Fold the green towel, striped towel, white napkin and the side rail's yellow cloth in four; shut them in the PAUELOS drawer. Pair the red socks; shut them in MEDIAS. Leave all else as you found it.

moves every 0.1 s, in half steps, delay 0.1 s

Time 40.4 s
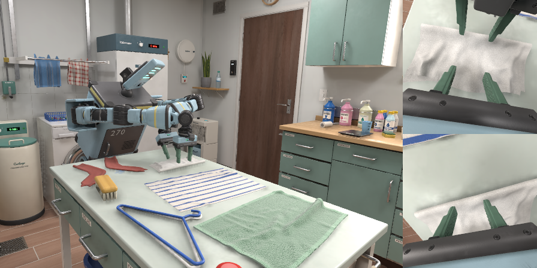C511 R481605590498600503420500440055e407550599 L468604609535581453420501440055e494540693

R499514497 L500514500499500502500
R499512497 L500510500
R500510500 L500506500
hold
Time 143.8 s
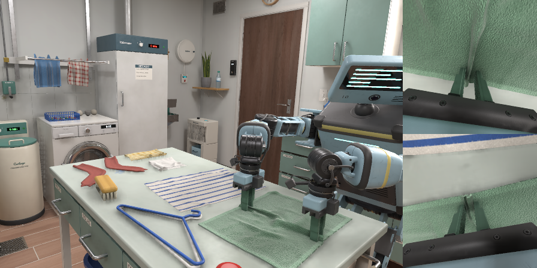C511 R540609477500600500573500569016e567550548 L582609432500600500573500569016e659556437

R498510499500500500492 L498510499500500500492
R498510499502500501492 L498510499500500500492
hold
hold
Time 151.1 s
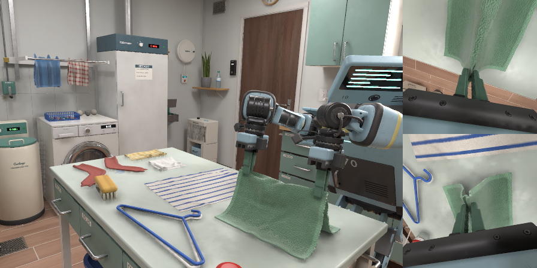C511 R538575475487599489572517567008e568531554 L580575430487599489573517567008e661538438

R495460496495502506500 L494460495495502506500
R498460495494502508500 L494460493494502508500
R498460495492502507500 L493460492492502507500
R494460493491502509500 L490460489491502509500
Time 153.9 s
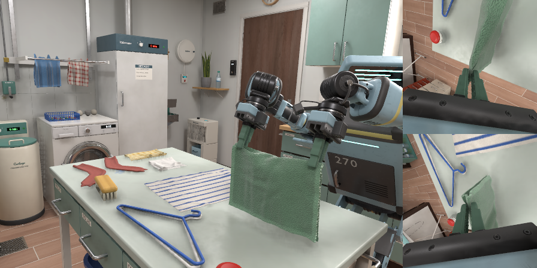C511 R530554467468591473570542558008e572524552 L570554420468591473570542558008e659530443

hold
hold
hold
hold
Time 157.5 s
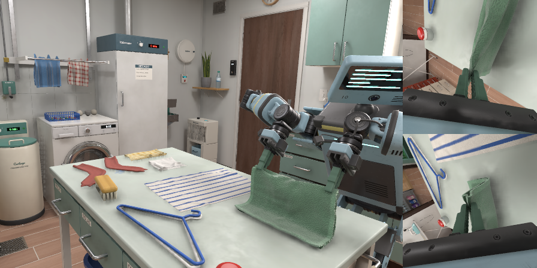C511 R552578485454580462562560551008e559527580 L591578438454580462562560551008e684542422

R522524519497500503500 L522524519
R522524519 L522524519499500502500
R522524519499500502500 L523524517498500504500
R522524519498500504500 L523524517497500503500
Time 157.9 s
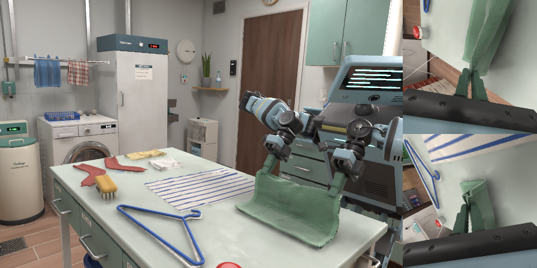C511 R557583489453579461561562550008e558528582 L596583442452579461560562550008e686545421

R522524519 L522524519
R522524519499500502500 L522524519499500502500
R522526519499500502500e498502504 L522524519498500504500e509506495
R524524520497500503500 L525524518
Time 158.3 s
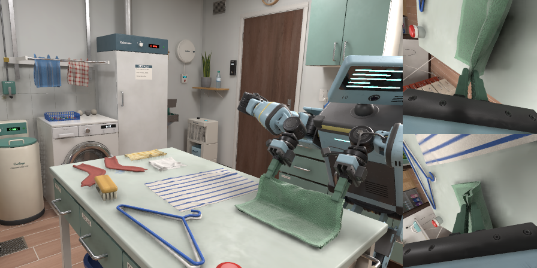C511 R562589493451577460560563550008e557530583 L601589446451577460559564549008e688547420

R524522520 L523522517497500503500
R524524520499500502500 L524526520
R522524519499500502500 L522524519499500502500
R522524519498500504500 L522524519499500502500
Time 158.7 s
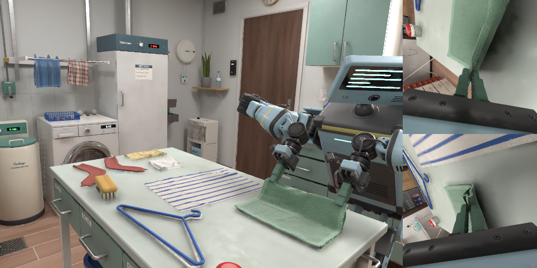C511 R567594497450576459558565548008e557532583 L606594450450576458558565548008e688550419

R522524519 L522524519499500502500
R524524520499500502500 L522524519497500503500
R524524520499500502500 L524524520
R522524519498500504500 L524524520499500502500
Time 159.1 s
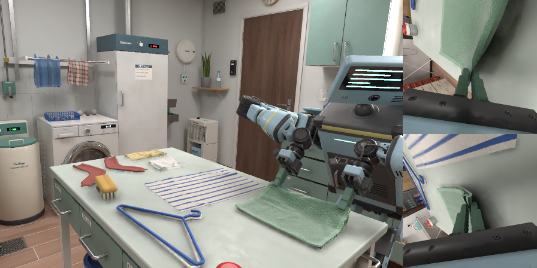C511 R572598501449575458558566548008e556534583 L610598454448574457557567548008e688552419

R523522517e498510490 L522522519499500502500
R517518515497500501500e502504492 L517518515499500502500
R513514510 L513512510
R506508505 L506506505
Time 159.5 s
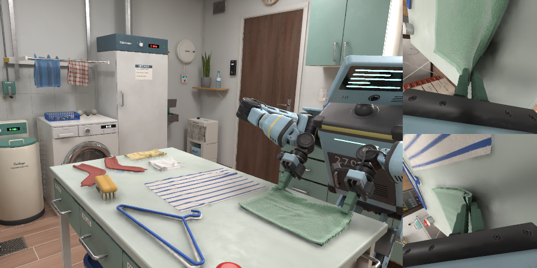C511 R576603505448573457557568547008e556536581 L615603458447573457556568547008e688556419

hold
L500502500
hold
hold
hold
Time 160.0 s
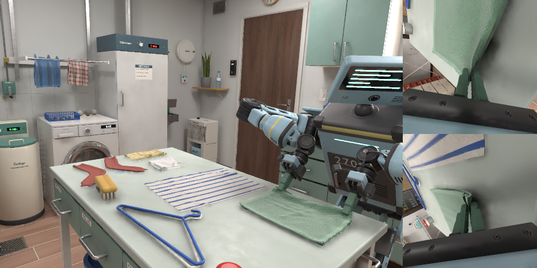C511 R577604505448573457557568547008e556536581 L616604458448573457556568547008e688556419

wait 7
R498498499500500500522 L498498499499500502522
R496494498 L497494497
R495494496 L495494496e499486502
R495494496 L495494496e499488502
R498494499 L498494499
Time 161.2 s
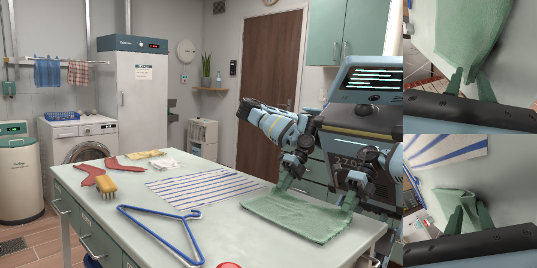C511 R576603505448573457557568547030e556536581 L615603458447573456556569547030e688554419

R503492503 L504494502
R505492504 L506492505
R506490505 L506490505
R510484507 L509484509
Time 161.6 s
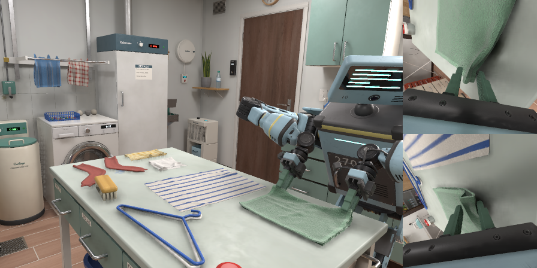C511 R577601505448573457557568547030e556535582 L616601458447573457556569547030e688554419

R513478510 L513478510
R514474513 L516472514
R514472513502500501521 L516470514501500498520
R510472507503498497500 L513474510506500496500
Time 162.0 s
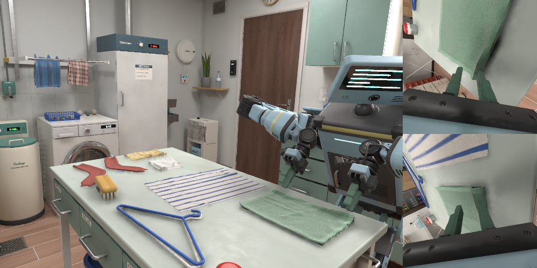C511 R580596508448573457557568547031e557531583 L619596461447573457556569547030e688551419

R504476500509494491500 L510478507513502495500
R498472495514492484500 L507472508523502493500
R493466492518490480509 L508464510528500491510
R489468486519482482500e506478525 L504466511528492491500
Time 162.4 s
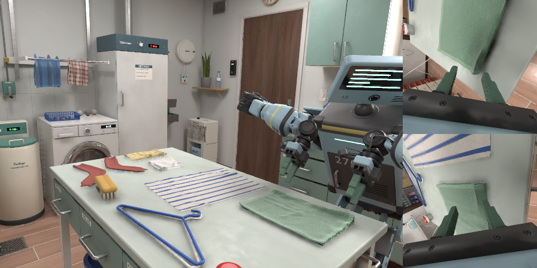C511 R580590508456580460559559554058e558528588 L621590463450580467559560554057e693548418

R486474478518478484500e502488514 L498474508525484489500
R478478470516476485500e501498503 L495480506518480489500
R471482462515476487500 L491484505516478490500
R470484460511478490500 L489486506515480491500e480484510
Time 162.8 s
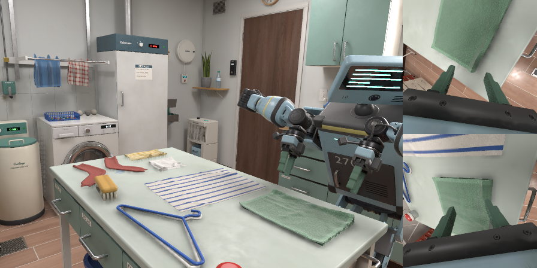C511 R577585503470589465556546569060e558526590 L621585464458587475557546568060e691545419

R472486461510482492500 L489486504512482492500
R475488469510486493500 L491488505509486495500
R481494478507490494500 L494494504506490496500
R490494489 L497496503
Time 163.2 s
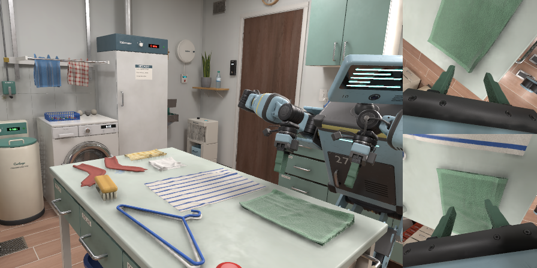C511 R571582496481593470549536580060e558527585 L618582465467592479549536579060e687543421

R497498497500498500500
hold
hold
R496502489502494501495 L497502503504494502495
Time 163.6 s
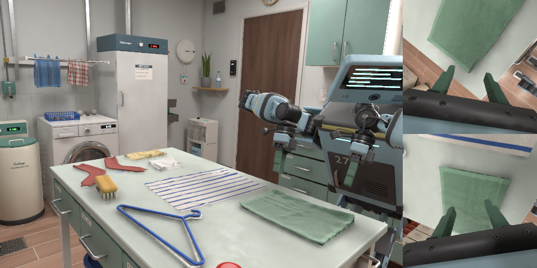C511 R569581494483594470547534581060e558527584 L618582466468592479548535581060e686542421

R490504478504488500500 L493504506505488503500
R486508467507480499500 L489508510509482504500
R481510460509474500500 L486510516511476505500
R480510458511472501500 L484510517511472505500
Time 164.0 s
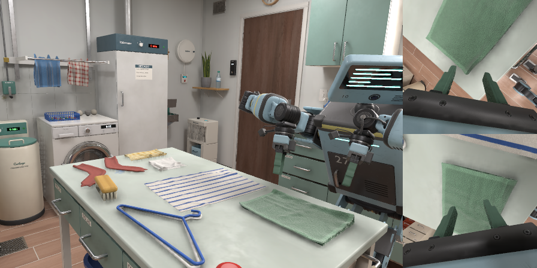C511 R567583489486595472537531587055e559529577 L616583467468593481538531587055e684544422

R480510458511472501500 L484510517511472505500
R483510459509472500500 L484510515513474506500
R485510460509472500500 L486510516513474506500
R486510463511472501500 L484510515510474507500
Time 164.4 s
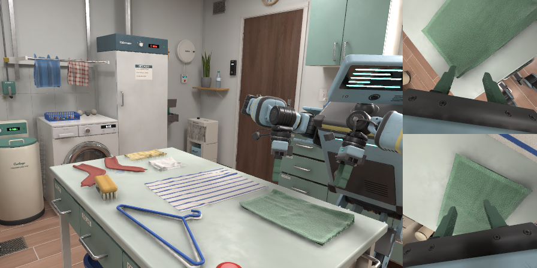C511 R563585480492597478518524595055e561533567 L613585471469593482518524595055e679546424

R487512466511472501500 L484512515510474507500e482502510
R491512467509472500500 L484512515513472506500
R493512468509472500500 L484512515513474506500
R494510471511472501500 L483512514511474505500
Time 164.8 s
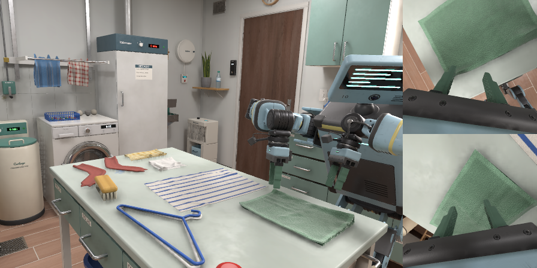C511 R561587472496599484497516599055e565536556 L609587474468593484497516599055e675547426

R497512472511472501500 L482512511510474507500
R501514470508472502500 L478514514507472508500
R502518466505472503500 L475518515505472509500
R503520464505472504500 L471520515503472508500
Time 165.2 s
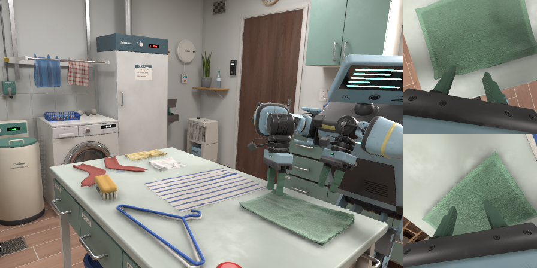C511 R560590466498600491476509597055e570539546 L605590477467593483476509597055e670550428

R503520464505472504500 L469520514503472508500
R504520467505472504500 L471520515503472508500
R503520470505472504500 L472522513503472508500
R503520475505470504500 L475520511502472510500e476508518
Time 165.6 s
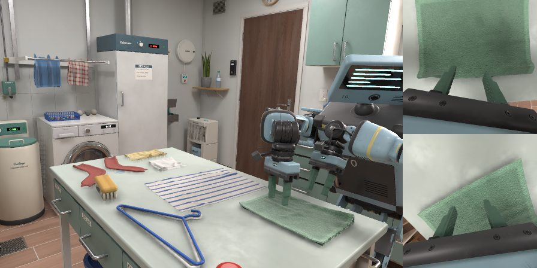C511 R561595459498600494459505591055e576542538 L599594480467592479458506591055e665552432

R503520479503472503500 L481518509502472510500e479506517
R501522487503474503500 L487522505503476508500e486512511
R501522494503480503500 L492524503502480505500
R499526497502490501500 L498526499501488503500
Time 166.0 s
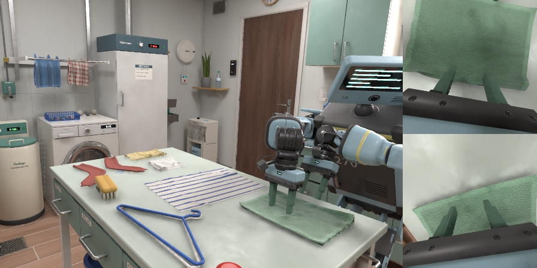C511 R561600455496600496439501579055e583547531 L595600482466590473439500579055e660555436

R501526498502496501500 L500526500
R500516500 L502516501
hold
L500500500
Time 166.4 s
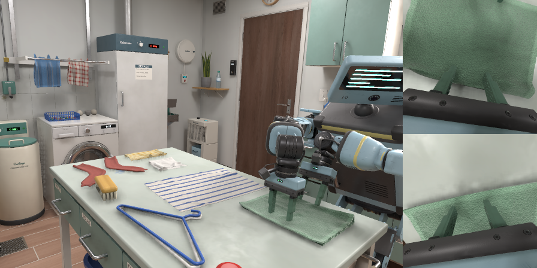C511 R562604454496600497436499577055e583549531 L595604482467590472436500577055e659557436

hold
R500502500
R500508500 L498504499
R500514500 L498508499
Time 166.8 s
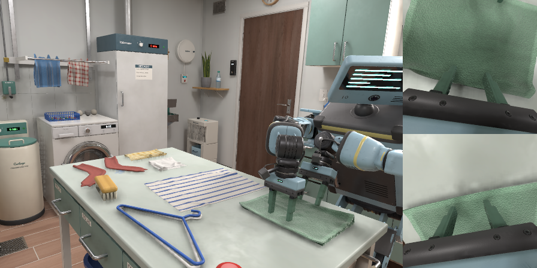C511 R561604455495600497436499577055e583549531 L595604482466590472436500577055e660557436

R500516500498500499500 L498510499
R500514500 L498510499
R500508500
L500502500499502502500
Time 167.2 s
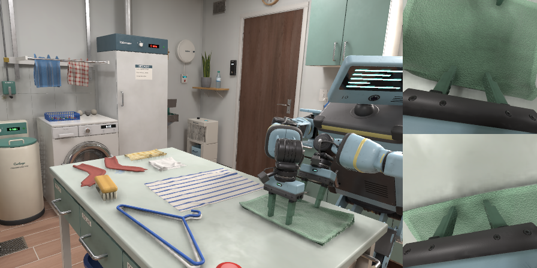C511 R561607455496600496436500577055e582550531 L594606482467590472436500577055e659558436

hold
L500500500500500500500
L498502499
R500504500 L498504499
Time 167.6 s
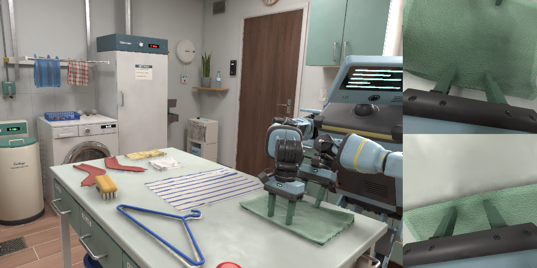C511 R561607455496600496436500577055e582550531 L594606482466590472436500577055e660559436

R502508501 L498506499
R502510501 L498508499
R502510501501500498500 L498508499
L499508497
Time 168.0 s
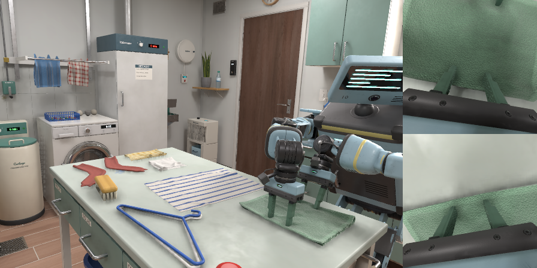C511 R562608455496600496436500577055e582551531 L594607482466590472436500577055e660559436

hold
R502510501
R502510501500500500490 L498508499500500500490
hold
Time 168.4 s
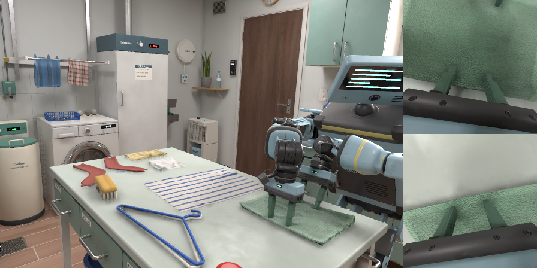C511 R562608455496600496436501577054e582551531 L594607481465590472436499577055e660559436

hold
hold
R500510500503500499490 L501508498499500497490
R500510500503500499490
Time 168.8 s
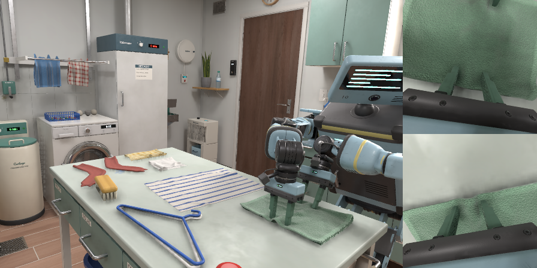C511 R562608455496600496436501577038e581551532 L594607482465589472437499577038e660560436

L501508498501500498500
hold
R498510499500500500490 L499510497501500498490
R500510500500500500490 L499510497501500498490
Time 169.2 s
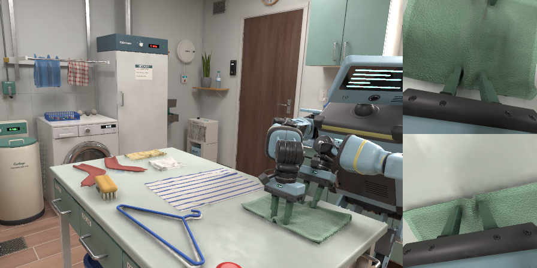C511 R562608455496600496436500577028e582551531 L594607482465590472437499577029e660560436

L501508498
hold
R498510499501500498490 L501510498501500498490
R498510499501500498490 L501510498501500498490
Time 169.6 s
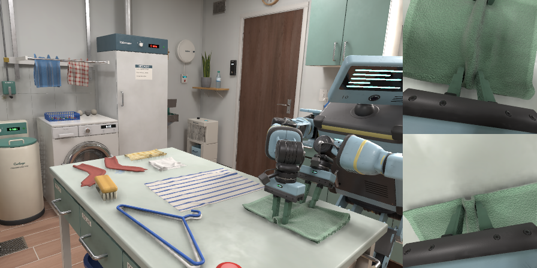C511 R562608455496600496436501577025e582551531 L594607482465590472437499577017e660560436

hold
hold
R499510502500500500492 L501508498499500497492
R499510502502500501492 L501508498499500497492
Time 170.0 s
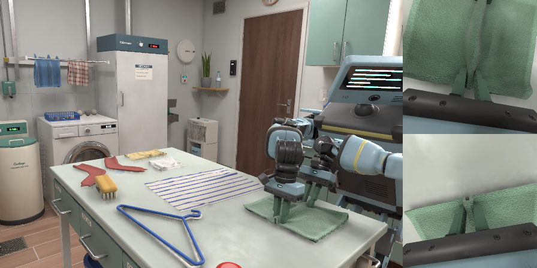C511 R562608455496600496437501577012e582551531 L594607481465590472437499577011e660560436

R500512500503500499494 L498510499500500500495
R500510500501500498494 L501510498500500500495
R500510500500500500495 L501510498
hold
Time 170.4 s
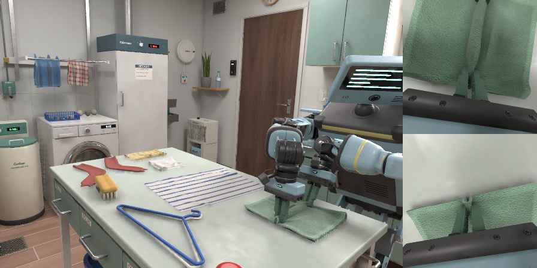C511 R562608455496600496437501577009e582551531 L594607481465589472437500578008e660560436

hold
hold
R497502501503498499500 L501502498502498496500
R497490501 L501492498
R497474501 L500478500
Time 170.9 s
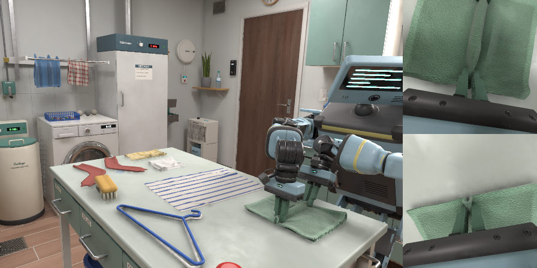C511 R562607455496600497436500577009e582550531 L594606481466590472436500577008e660559436

R500460500501500498500 L502464501501500498500
R502454501 L504458502
R502454501500502500500 L503456499
R499454502 L502454501501502498500
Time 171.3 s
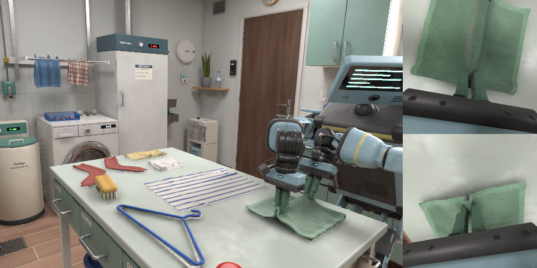C511 R562598455497600497437500577009e583546531 L594598481467590472436500577008e659555436

R498456504500502500500 L502454501e503470499
R500456504500502500500 L502456501502502501500e506472496
R500456504500504500500 L503456499500504500500e505472498
R498460504500508500500 L503460499498508499500
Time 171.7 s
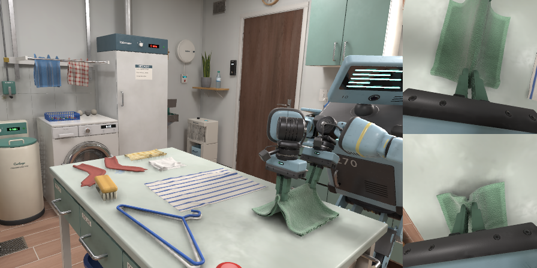C511 R562589456497600497438500578009e584542531 L595589481466590474438500578008e660550436

R497466503498514499500 L499464497499514497500
R495468506496522498500 L499468493497520497500
R491468511496526498500 L501470489497524497500
R487470514496526498500 L502470486497528497500
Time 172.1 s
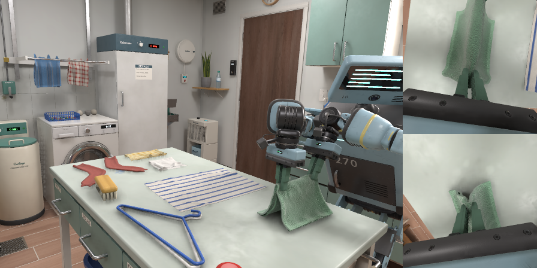C511 R560581457497600496450502587008e584537532 L595581480465591477450503586008e662545435

R487470514495526497500 L501470483497528497500
R484470517495528497500 L501470478495526496500
R482474520496528498500 L499472478496526494500
R481476522496526498500 L499476478498526495500
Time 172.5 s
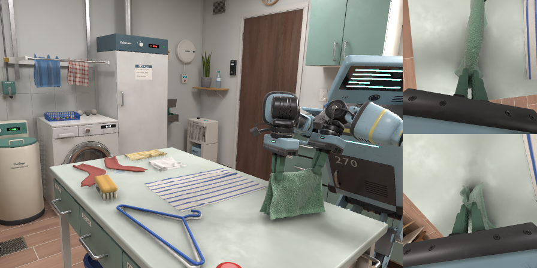C511 R557574461497600493469506595008e580534537 L595574476463591482468506595008e666543432

R482478520496526498500 L500480476497526497500
R484484521496526498500 L497486477495526496500
R484490521495528497500 L497490479495528496500
R487494518494526499500 L496494480495526497500
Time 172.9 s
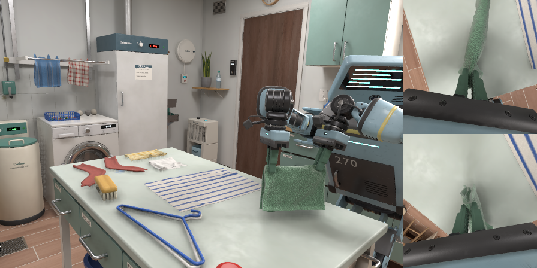C511 R554571465496600491485509598008e577532541 L595571471463592486485509598008e669542430

R490498513491526500500 L497498483492524498500
R493500510490526502500 L493500486491524500500
R491500511489524504500 L491500487488526501500
R490500513489524504500 L488500483488526501500
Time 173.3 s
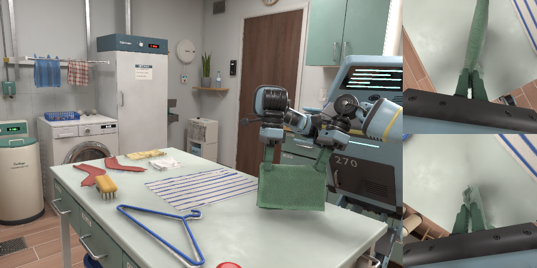C511 R551570468492598484505516599008e570530550 L593570467460591487506516598008e672543428

R491500511488526501500 L488500483488524501500
R491500511488526503500 L485500484490524502500e509496495
R492500512489524504500 L482500483489524504500
R492498512489524504500 L482500483488524503500
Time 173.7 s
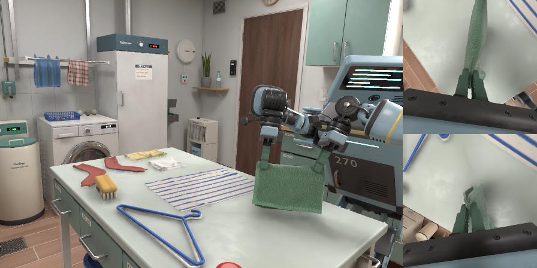C511 R549571471487597478523524594008e566530558 L590570463455589488522524594008e674543427

R491498511489524504500 L480500482488524501500
R490500513488524501500e489492528 L477500483488524501500
R490500513488526501500e491490529 L475500482488524501500
R491500516489526504500 L475500482490526502500
